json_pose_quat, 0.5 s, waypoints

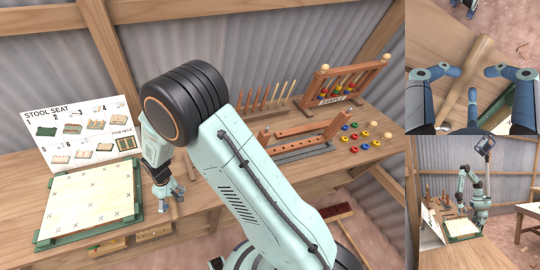R 325 249 818, -14 -1 -99, -5 100 0, 45, tips 0 -31 133, 27 15 132, -26 15 133. Base. Head -16 51. Camera 43 189 1555, 61 -18 -78, -28 -96 0
{"arm": {"position": [0.325, 0.249, 0.818], "rotation": [0.071, 0.024, -0.997, 0.003], "gripper": 0.045, "thumb": [0.000, -0.031, 0.133], "index": [0.027, 0.015, 0.132], "middle": [-0.026, 0.015, 0.133]}, "base": [0.000, 0.000, 0.000], "head": [-0.284, 0.887]}

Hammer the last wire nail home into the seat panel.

{"arm": {"position": [0.325, 0.249, 0.797], "gripper": 0.046, "index": [0.027, 0.016, 0.132]}}
